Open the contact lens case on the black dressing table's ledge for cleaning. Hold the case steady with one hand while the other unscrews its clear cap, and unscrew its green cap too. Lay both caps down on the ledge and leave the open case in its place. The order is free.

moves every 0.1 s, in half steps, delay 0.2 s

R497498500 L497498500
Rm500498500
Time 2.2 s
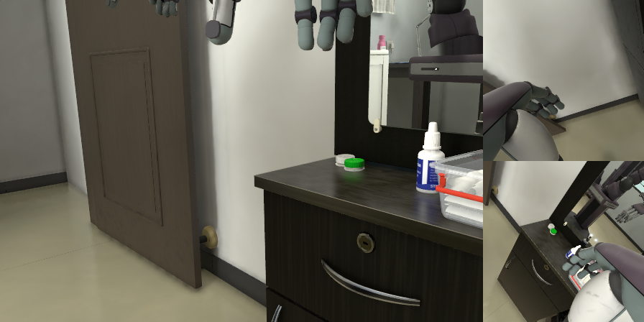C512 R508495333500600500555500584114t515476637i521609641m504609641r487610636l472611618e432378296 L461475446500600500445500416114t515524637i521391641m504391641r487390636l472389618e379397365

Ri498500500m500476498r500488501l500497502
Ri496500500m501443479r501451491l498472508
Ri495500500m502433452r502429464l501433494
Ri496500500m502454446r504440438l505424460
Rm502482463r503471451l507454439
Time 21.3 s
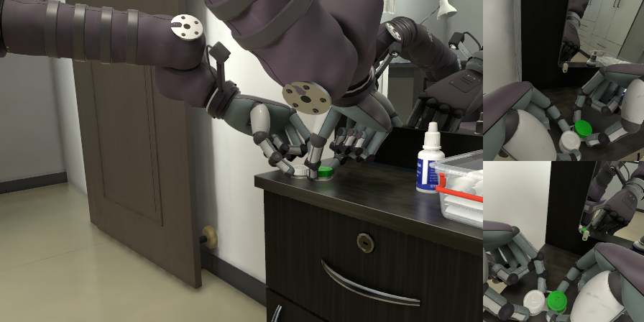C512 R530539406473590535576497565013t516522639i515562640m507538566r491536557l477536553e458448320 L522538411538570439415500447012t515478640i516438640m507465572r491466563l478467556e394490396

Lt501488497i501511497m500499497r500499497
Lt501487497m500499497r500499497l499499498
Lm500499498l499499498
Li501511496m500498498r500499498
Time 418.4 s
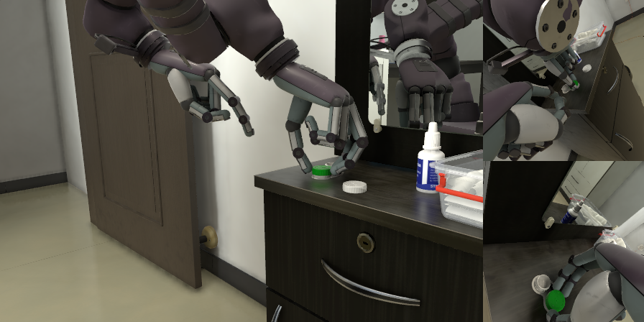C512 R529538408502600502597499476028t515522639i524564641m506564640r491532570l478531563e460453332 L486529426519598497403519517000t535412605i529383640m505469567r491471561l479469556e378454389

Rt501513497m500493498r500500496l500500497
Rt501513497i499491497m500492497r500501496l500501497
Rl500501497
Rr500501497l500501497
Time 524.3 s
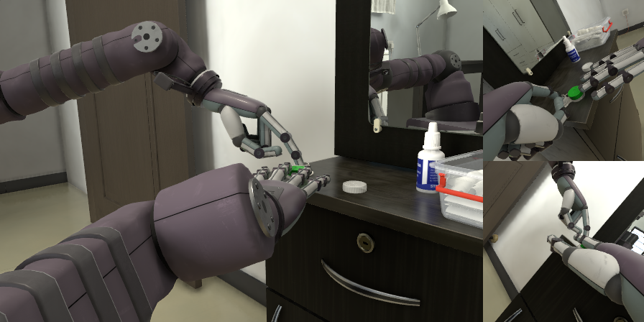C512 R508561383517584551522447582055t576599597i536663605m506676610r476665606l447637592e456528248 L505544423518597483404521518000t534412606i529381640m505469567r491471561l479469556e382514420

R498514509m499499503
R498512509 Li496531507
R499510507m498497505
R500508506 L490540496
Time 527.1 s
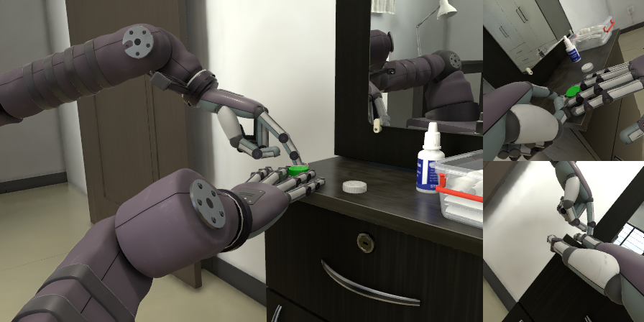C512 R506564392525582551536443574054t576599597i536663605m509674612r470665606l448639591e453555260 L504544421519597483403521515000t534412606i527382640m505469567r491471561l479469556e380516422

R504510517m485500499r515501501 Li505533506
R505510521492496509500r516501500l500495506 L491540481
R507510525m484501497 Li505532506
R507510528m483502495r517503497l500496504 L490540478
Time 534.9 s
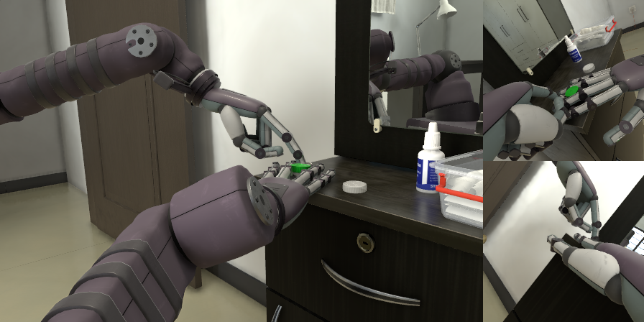C512 R511564398519582554528443577055t576599597i537664603m511675611r468665604l446641586e461546263 L506543421519597483403521514000t534412606i526381640m505469567r491471561l479469556e381515421

R496516526i500503494r530495508 L497546468
R494516527483492506500i500503493m469505489 L497548465i510528506
R493516529r530493509l500500498 L498550463
R493516529480492507500i501503494m469504489r534493509 L498550460i511527505
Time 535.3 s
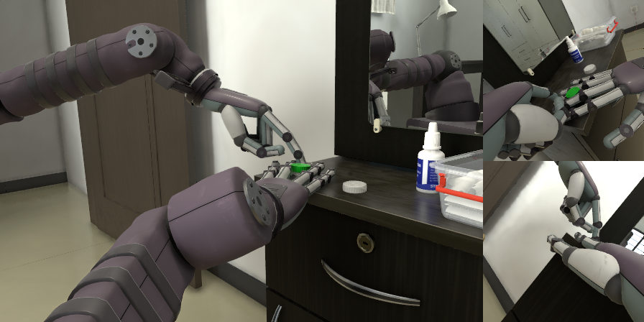C512 R512564399521581554527442577056t576599597i537665601m511674611r467666603l446641586e460548264 L506543421519597483403522513000t534412606i526384641m505469567r491471561l479469556e381515421

R493518529i501502494 L498552460i512526505
Ri501502494m471502491 L498552460i512524505
Ri501502494m471502491 Li513524505
R491516524m471502492
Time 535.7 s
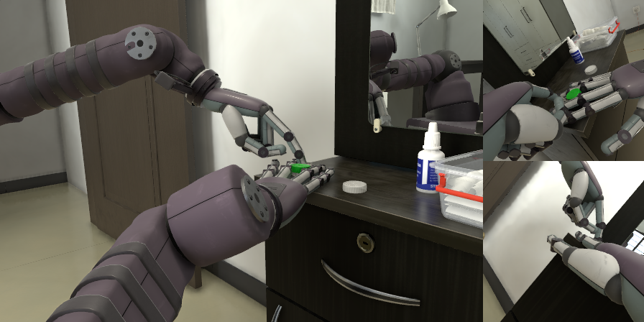C512 R512564400523582553527443577057t576599597i537667599m508676609r463663606l446641587e461549265 L507543421521596483403523512000t534412606i525386641m505469567r491471561l479469556e381515421

Ri500502495 Li514522504
Ri500502495m472502493l500501497 Li515521504
Ri500502495m472501494l500501497 Li516520504
Ri500502495r539497506l500501497 Li516519504
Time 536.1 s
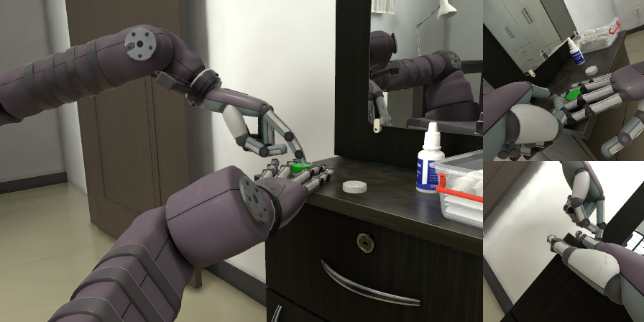C512 R512564400523582553527442577057t576599597i537667599m507676609r462662606l446641587e461549265 L507543421521596483403523512000t534412606i525387642m505469567r491471561l479469556e381515421

Ri501501495m473499495l500501497 Li516518504
Rm473500495 Li517517503
R494516522483490509500i500498502 L497552462
R492516520483488509500i499496508m473501494l501501498 L498552460i517516503
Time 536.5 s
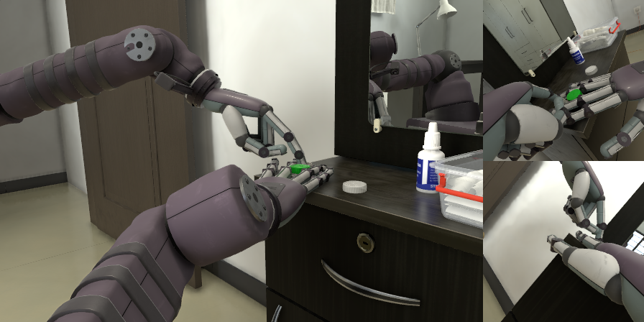C512 R512564400523582553527443577057t576599597i537668596m506675611r461662605l446641586e461549265 L507543421521596484403523512000t534412606i525386642m505469567r491471561l479469556e381515421

R492516520483484509500i499495510 L499552459i517515503
R492516520483482509500m478500496r544498507 L501548460i517518504
R492516520485480511500m479499496r546499507l499500498 L501548460i517518504
R491516522485478511500 L502548459
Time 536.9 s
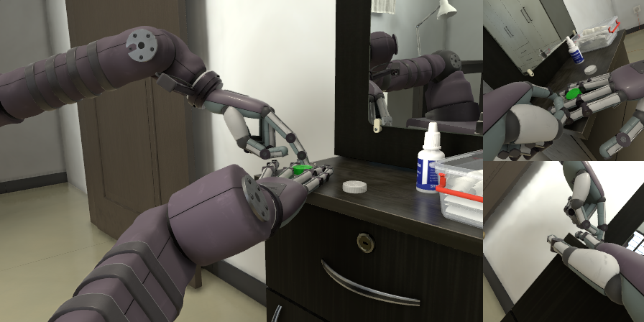C512 R512564400522582553526443578056t576599597i537665602m499676609r455661605l447641586e462547265 L507544420521596484403523512000t534412606i526383640m505469567r491471561l479469556e381515421

R490516520485478511500i500498502 L501546460
R490516520483478509500i500498502m485502493r550497511l500501497 L502548459
R488516522483478509500m487503493l500501497 L502548459i517517504
R485516522483478509500i500499502m489504492r551497512l500501497 L501548460
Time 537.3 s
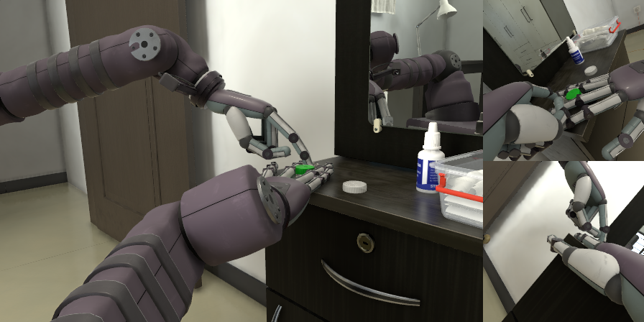C512 R513564400519582554523443579054t576599597i536663604m495674612r450662602l446641587e463542264 L508544420520596483403523512000t534412606i526383640m505469567r491471561l479469556e383515420

Rm491504492r551496512l500501497
Ri500499503m492504492r551496513l500501496 Li518517504
Rm494503494r551495513l501502496 Li518516504
R481520524i500499501m495504493r551495513l501502495
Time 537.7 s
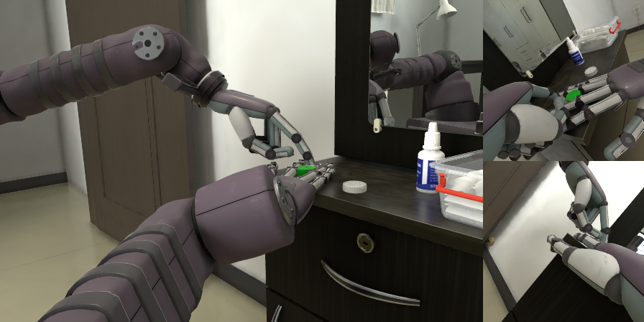C512 R513564400517582555520443580055t576599597i537663605m495675610r450662602l445640587e465536263 L509544419521596483403523512000t534412606i526383640m505469567r491471561l479469556e384514418

Rm496505493r551495513
Rm497506491r550494513l500502495 Li518515503
Ri499500500m497507490r549494513l500502495 L495548463
R480522519483490506500m498508488r549493514l500502494 L494548468i518514503
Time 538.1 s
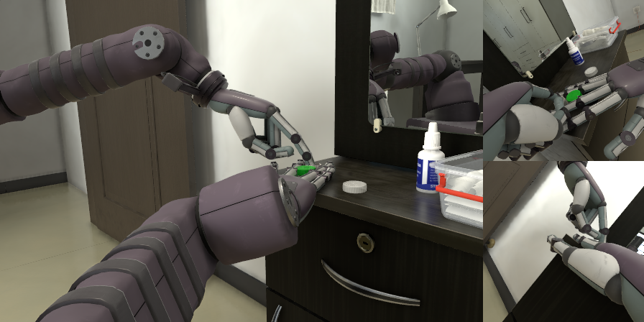C512 R513564400516582556520442579053t576599597i537662606m498672615r451662603l446640588e466535263 L509543419521596483403523512000t534412606i526384641m505469567r491471561l479469556e384514418

R477520517483492506500m499508488 L492548474i518514502e533492452
R476520511483496506500m500508488r547493513l500502494 L488548481i518513502
R478520507486498506500i498500499m500508488r546493512 L485546487i517514502
R478520504487500505500m499508487r544493511l499502495 L484544491i514514503
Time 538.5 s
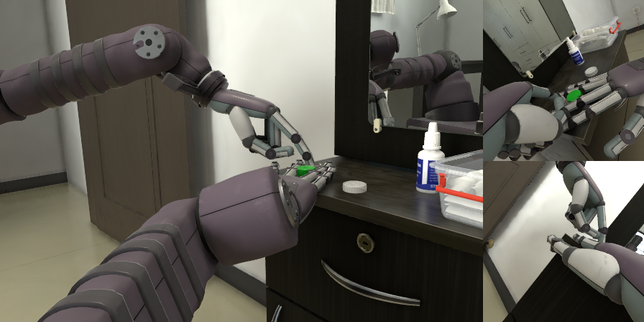C512 R513564400516581556521442579054t576599597i537662606m502674613r455663603l447641587e465537263 L509544420520596483403523512000t534412606i528384641m505469567r491471561l479469556e384514418

R480520501490502505500i499500499r541493510 L484540494i512515504
R483518498490504505500i500500498m493507488r539493509 L484538494i507516504
R484518494490502505500i501501496m491507487r537494509l499501496 L487536494i503517505
R484514488493500505500i501501496m490507488r535494508 L488534495i499517506
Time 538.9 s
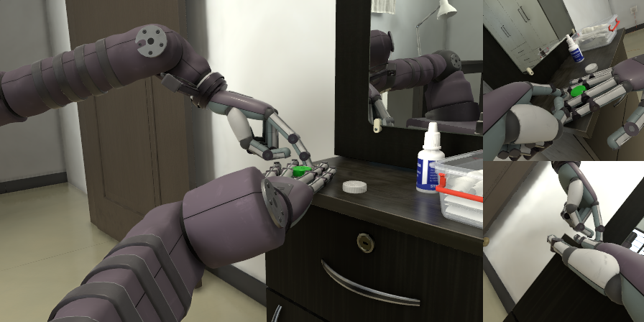C512 R512564398518581555526442577054t576599597i535662606m512674612r464665603l446641586e461545262 L508545422519597482403521514000t534412606i541380638m505469567r491471561l479469556e384514418

R485510481497498503500i501501498m489505491 L490534499i496517506
R483508477i501500502m487505491r534494508l499500499 L492532506i494518507
R483506471501496501500m485505490l499499499 L492532512i490518507
R483504468504496501500m483505489r533493509l499499500 L492530515i486518508
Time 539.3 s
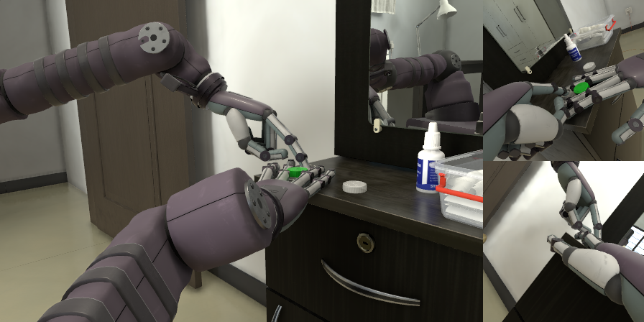C512 R511564396519582554528443577056t576599597i536664602m515677607r467665604l446643584e460546261 L507545422517597482403520517000t534412606i546381638m505469567r491471561l479469556e385513417

R484502467506498500500m479506489r534492510l500499500 L491530516i483518508
R484502464i500499502m478505490l500499500 L491530516i480519508
R481500461508500500500m479506490r530491511l500499500 Li478519509
R482498460m478504492r530491512 Li477521509
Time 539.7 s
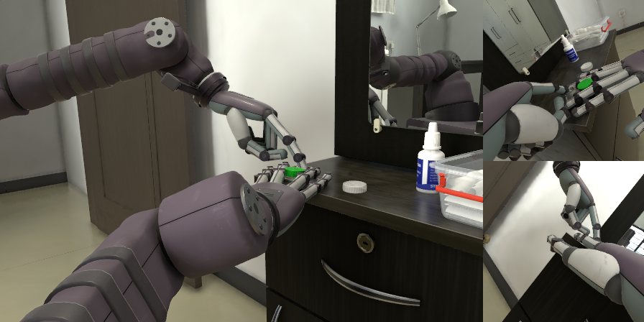C512 R509564392518583553527444578056t576599597i537664604m515676608r468666603l446642585e458543257 L507545423516597481404520521000t534412606i550381637m505469567r491471561l479469556e386511415

R482498457i499498502m477504493r530490513 Li476522509
R485496457m476504494r528489513 Li475522508
R481490450510504498500m476504494 Li474522508
R475478442510508498500i501503496m475504493r525489512l499501497e438506449 L492532512i477524507
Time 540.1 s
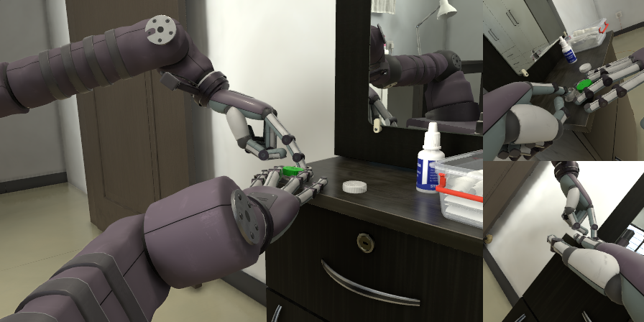C512 R507564386518583554526444578054t576599597i536661608m512675609r473667603l446640588e454540251 L507544422516597481405520523000t534412606i547381638m505469567r491471561l479469556e387510414

R469466436507510498500m486500497r510493506l500500499e431504448 L492532503i486527507
R463460431503512500500m507497507r503498501l500499502e427500447 L490532499i491528507
R461454430501514499500m514495509r486508492e424494447 L489532498i493529507
R460454428499514499500m514495510r481511489 L488530495i495529507
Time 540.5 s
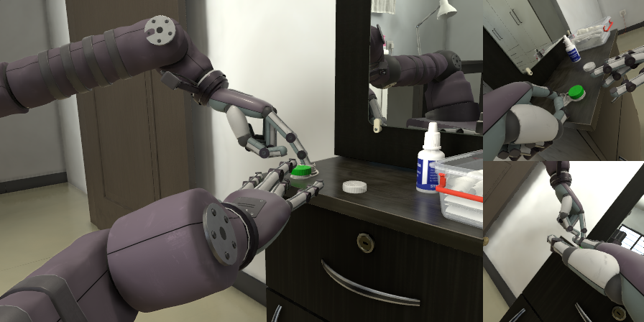C512 R503560377521580556529440575057t576599597i536661607m490680601r497654618l446638591e443540242 L507544424517597482404520520000t534412606i524379639m505469567r491471561l479469556e386510415

R463456431499514499500m505496506r483509490 L487530494
R469462442499512499500m503499502r490503495e444444452 Li498529506
R477472457e464422459 L487530496i500529506
R486484477m501500500e484426470 Li502529506
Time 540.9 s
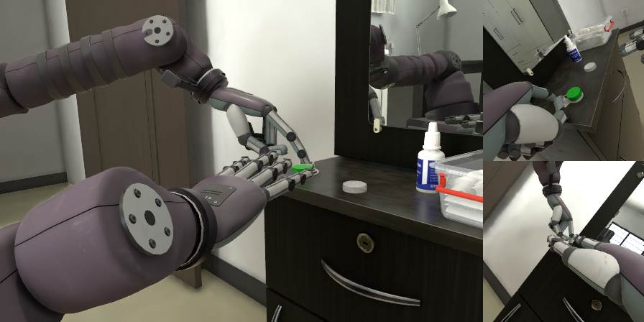C512 R498554367525580554534440572055t576599597i537662607m505676610r480665607l446638591e434539236 L507543424517597483404520519000t534412606i520381640m505469567r491471561l479469556e386511416

Re495454485
Rl501500501 Li501526506
Li500526505
Li501525505
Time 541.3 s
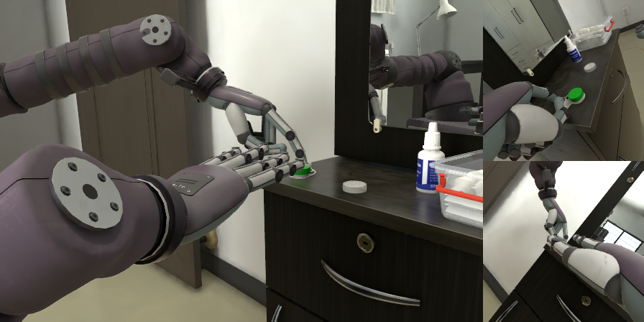C512 R495550361528580553536440571054t576599597i537662607m506674612r476662610l446638591e430529231 L507543424517597483404520519000t534412606i523385641m505469567r491471561l479469556e385511416

Ri500501498m500502497l500501499 Li501524505
Rt500502499i499501498l499501498 Li501524505
Rt497507495i496500500m499500499l500501498 Li502523505
Rt493512491i493501499m499499500r502504495l503500501
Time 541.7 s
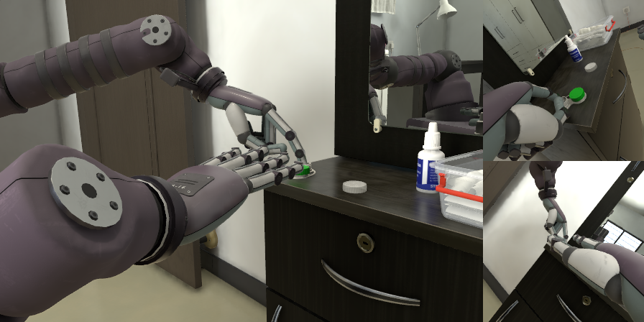C512 R495550361527580553536440571054t576599597i536662607m506674613r476662610l448637593e430528231 L507543424517597483404520518000t534412606i525385641m505469567r491471561l479469556e385511416

Rt492513488i493502497m499501499r504501499l507499503 L488534495i502523505
Rt491510492i495502497m499502497r505502498l509499504 Li500522505
Rt490507496i498502498m499502497l508499503 Li499521505
Ri499501498m499499501r502501498 Li498520505
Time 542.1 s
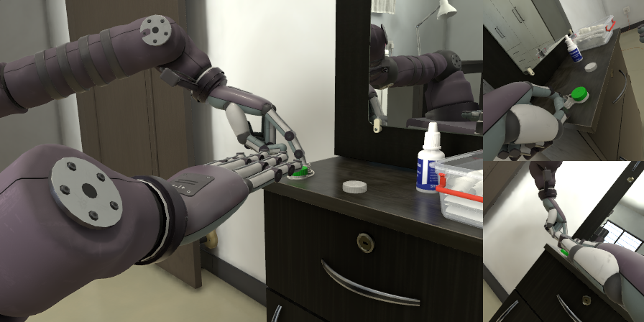C512 R495550361527580553536440571039t571611588i529658612m505671617r478663609l450637593e430528231 L507543424517597483404520518000t534412606i530386641m505469567r491471561l479469556e385511416

Rt496502500i500496503m500496504r501499500
Rt502498501i498467519m500478517r501493506l501498502 Li496520506
Rt507495503i496439516m500446523r503465518l503482513
Rt506495502i496436503m501432513r504436514l507455516 Li495519505
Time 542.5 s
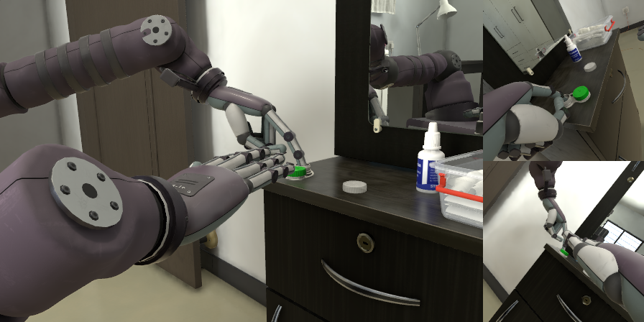C512 R495550361527580553536440572032t562617584i527658612m504671616r482660613l458636596e430528231 L507543424516597483404519518000t534412606i533385641m505469567r491471561l479469556e385511416

Rt506494504i498455490m501438495r504430500l509444507
Rt505495503r502458491l507456495 Li494518505
Rl503478493 Li494518505
Rm500496497r500494496 Li493518504
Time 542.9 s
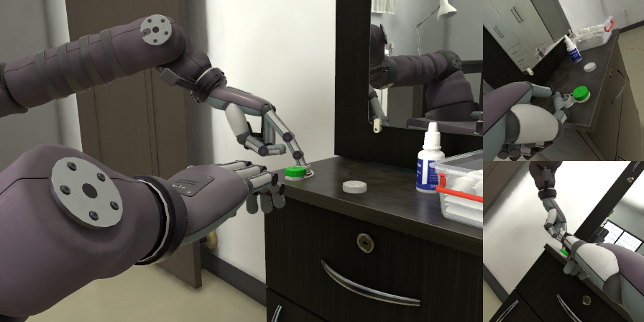C512 R495551361527580553536440572000t569611588i523583621m505592631r487588627l467584611e430528231 L507543424516597483404519518000t534412606i533384641m505469567r491471561l479469556e385511416

Rl500495497 Li493518504
Ri499488493m500486492r501485491l502487491
Ri499484490m500482490r501483489l502485489 Li494517504
Ri499485490m500483490r501484489l502488491
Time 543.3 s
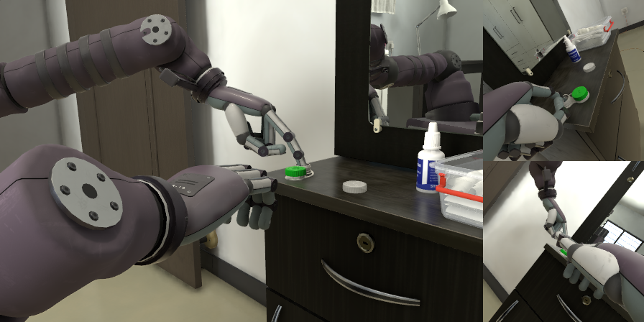C512 R495551361527580553536440571000t572608589i523580619m505583626r487578621l469568604e430528231 L507543423516597483404519519000t534412606i531384641m505469567r491471561l479469556e385511416

Ri500487489m500485488r501486488l501490490 Li494517505
Ri500489488m500487487r501488487l501491489 Li494517505
Rt499500500i500498498m500498498r500498498l500498498 Li494516505
Rt498501499i500499498m500498498r500498498l500499498
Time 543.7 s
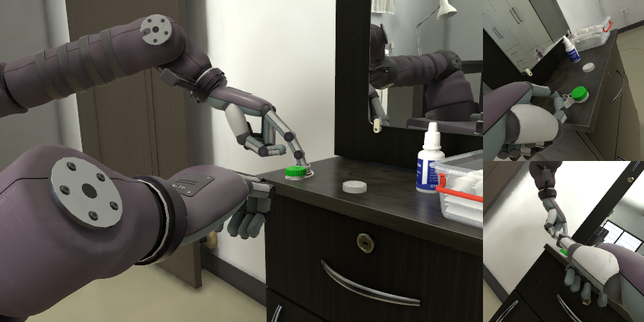C512 R495550361527580553536440571000t572608589i522559605m505560611r489556605l471551590e430528231 L507543423516597483404519519000t534412606i530384640m505469567r491471561l479469556e385511416

Rt496502499i500499498m500498498r500499498l500499499
Rt494503499i500498498m500498498r500498498l500499498 Li494517505
Rt494503499i500499499m500499499r500499499
Rt503498501i500498498m500499497r500498498l500499497
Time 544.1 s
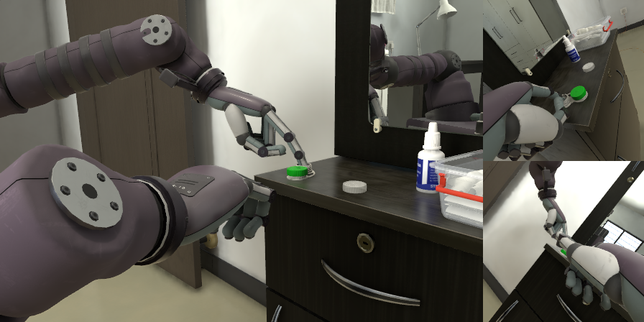C512 R495551361527580553536440571000t569610589i522556600m505556606r489552600l471548586e430528231 L507543423516597483404519519000t534412606i529382640m505469567r491471561l479469556e385511416

Rr500498497 Li496518505
hold
Rt502499500 Li496519505
hold
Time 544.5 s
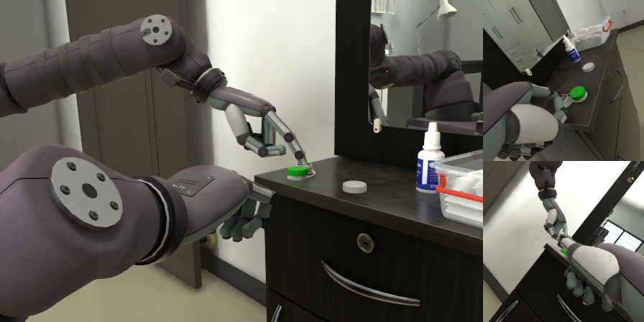C512 R495550361527580553536440572000t569609589i522554598m505555604r489550598l471547583e430528231 L507543423516597483404519519000t534412606i528382640m505469567r491471561l479469556e385511416

hold
Li497519505
hold
hold
hold
hold
Li496520505
hold
Li497520505
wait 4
Li496521506
hold
hold
Ri500496491m500495490r500496490l501497492
Ri500494487m500492486r500494486l501495489
Ri500493487m500492485r500493486l500495488
Ri500493486m500492485r500493485l500495488
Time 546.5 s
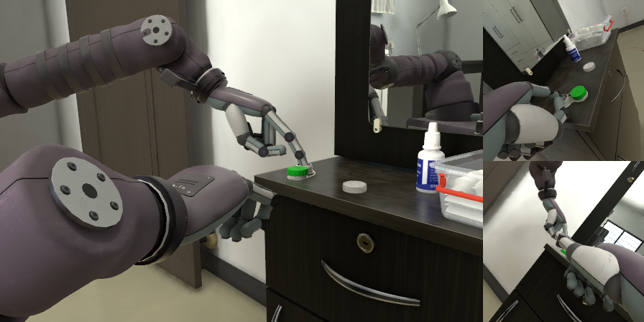C512 R495551361527580553536440572000t571608589i522551592m505552597r489548592l472545578e430528231 L507543424516597483404519519000t534412606i530382640m505469567r491471561l479469556e385511416

Ri500494486m500494485r500494485l500497488 Li496522506
Ri500500501m500500501r500500501l500500501
Rt499501500i500500501m500500501r500500501l500500501
Rt497502499i500500501m500500501r500500501l500500501
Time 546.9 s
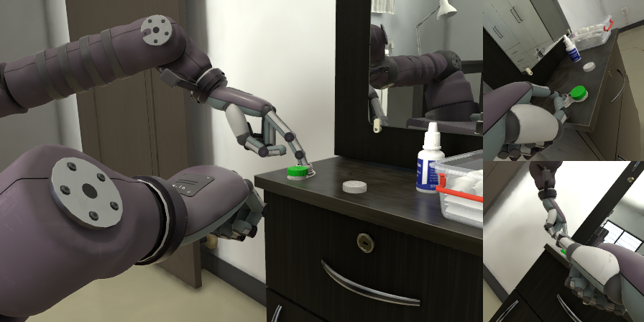C512 R495551361527580553536440572000t571608589i522543576m505543580r489540575l472540564e430528231 L507543424516597483404519519000t534412606i530382640m505469567r491471561l479469556e385511416

Rt494503499i500501500m500501500r500500501l500500501
Rt494503499i500500499m500500499r500500499l500500499
Rt495502499m500500499r500500499
Rt496502499
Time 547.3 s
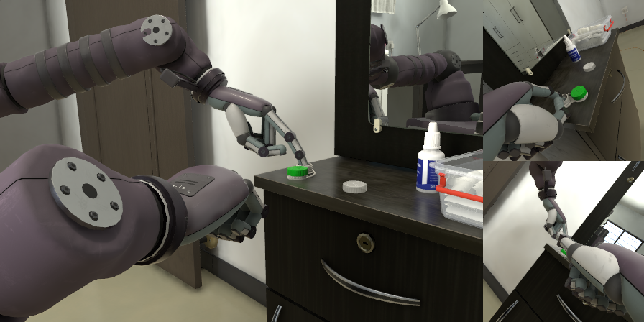C512 R495551361527580553536440571000t568610588i522543577m505543581r489539576l472540565e430528231 L507543424516597483404519519000t534412606i530382640m505469567r491471561l479469556e385511416

Li496522506
Ri500500499
Rt499500500
hold
Li496523505
hold
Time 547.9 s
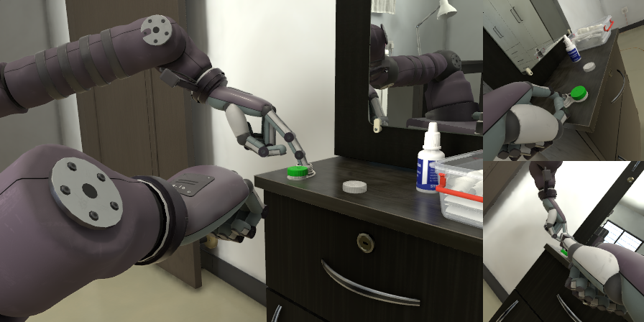C512 R495551361527580553536440572000t562613587i522544576m505543580r489539575l472540565e430528231 L507543423516597483404519519000t534412606i529382640m505469567r491471561l479469556e385511416

hold
hold
hold
hold
Li496522506
hold
hold
hold
Li496523506
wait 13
Rt501499501i500499502
Rt515486510i499498520m500500508
Rt521450532i499513548m500504529r500498499l501499500
Rt498409549i501550560m500532553r501496498l502496499
Rt447384540i503565542m501561550r502494497l503495499
Rt440413520i503551515m501559529r502495496l504494498 Li496524506
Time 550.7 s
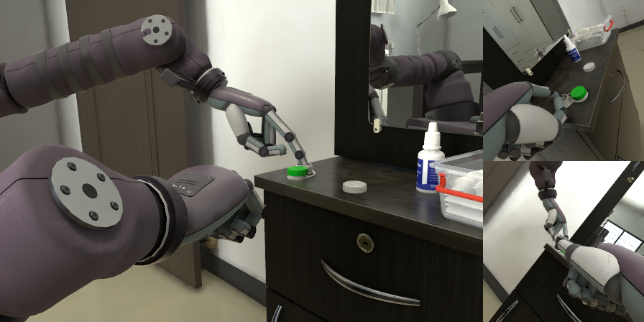C512 R495551361527580553536440572000t576597600i521541599m505542591r489539574l472540565e430528231 L507543423516597483404519519000t534412606i529382640m505469567r491471561l479469556e385511416

Rt457453501i502523500l503496500
Rt487481495i500507499m501514500l503497499
Rt492492497
Rt493496498m500503500
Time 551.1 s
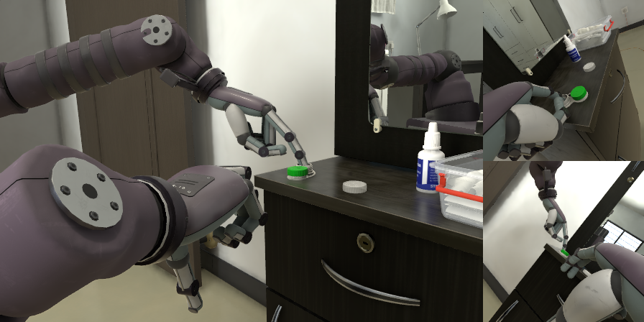C512 R495551361527580553536440572111t523481640i524608641m506606641r491533570l477533563e430528231 L507543423516597483404519519000t534412606i529382640m505469567r491471561l479469556e385511416

hold
hold
Rt499500501
hold
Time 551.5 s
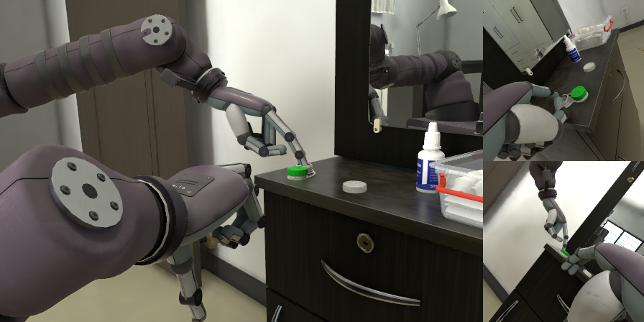C512 R495551361527580553536440572114t516476637i523609641m506610641r491532570l478532563e430528231 L507543423516597483404519519000t534412606i529382640m505469567r491471561l479469556e385511416

hold
Rt500498500
hold
Li496524505
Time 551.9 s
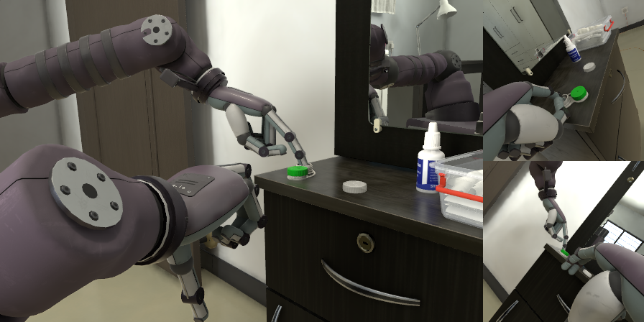C512 R495551361527580553536440572114t515476638i523609641m506610641r491532570l478532563e430528231 L507543423516597483404519519000t534412606i529382640m505469567r491471561l479469556e385511416

R500496503500502500500t500507503i500493500m500493500
R503488511499506501500t500517503i500488500m500488500e516500506 L490530499505500513500
R511478524494512503500i500489500m500488500e539498517 L491530498506500511500
R519468536490518505500i500489500m500488500e567488531 L493528496508502510500
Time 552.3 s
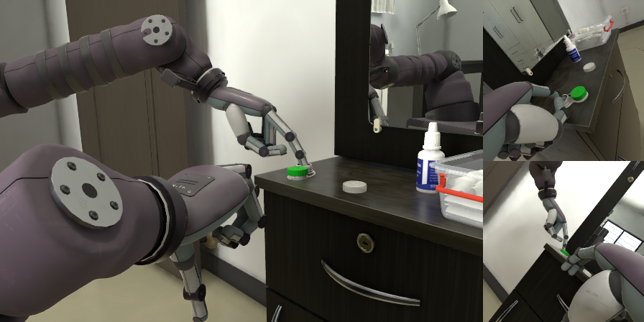C512 R495550362528580553537440571106t515481639i523602641m506603641r491532570l478532563e430528231 L507543423516597483404519519000t534412606i529383640m505469567r491471561l479469556e385511416

R523460546488524508500i500489500m500488500e586484543 L496528496509504508500i497523506
R525456550488528508500i500489500m500488500e596478552 L496526496510504507500
R527454551488528508500i500489500m500488500e599470560 L497526494509504505500
R527454551489528509500t499489498i500488500m500488500 L497524494509504505500i498521505
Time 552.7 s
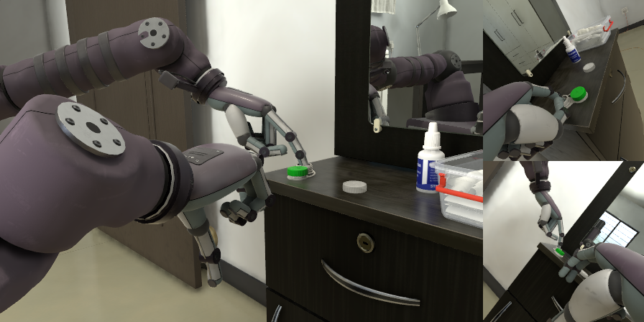C512 R498546367530584546545445570081t516493643i523590641m506589641r491532570l478532563e438527234 L507543423518597485404521520000t534412606i529384641m505469567r491471561l479469556e384512417

R525454550488528511500t499488499i500488500m500488500 L497524494509504505500i498519505
R524458548488530511500t500491499i500488500m500488500 L497522492510504504500i499518504
R525460547488530511500t500504500i500500499m500500499 L497522492i500517504
R525462547491530510500t501520503i500496499m500497498r500500497l500501498 L498522493507502504500i500516504
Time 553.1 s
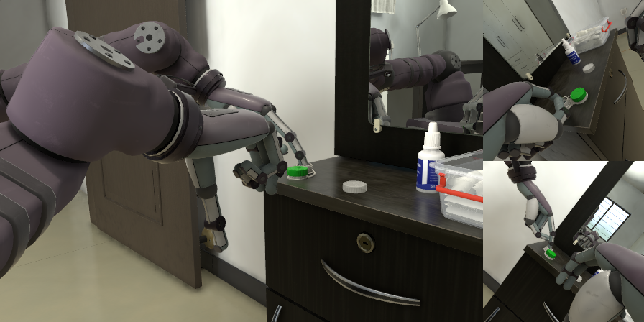C512 R503538375531589534561454565076t515482640i523573641m506572641r491532570l478532563e458519247 L508543423522597488406525522000t534412606i527387642m505469567r491471561l479469556e383514419

R525462544491528510500t500509500i500496500m500497500r501500500l499500500 L497520494i500514503
R522466544491528510500t500506499i500496501m500496501r500500501l500500501 Li500513503
R523468543489528512500t500501498i500497500m500497501 L494520497506502508500i500512503
R523472543491528513500t500505499 Li500511503
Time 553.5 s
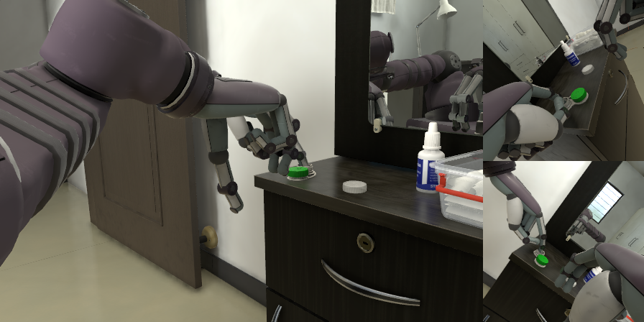C512 R507533382530592524573462556059t515495641i523569641m506569640r491532569l478532562e469509260 L509543422525596489406526523000t534412606i529389642m505469567r491471561l479469556e382515420

R522474541492528515500t500508499 Li500510503
R522478541494528513500t500512500 Li500509503
R522480541494528513500t500512500 Li500509502
R522484539494528513500t500512500 Li500509502
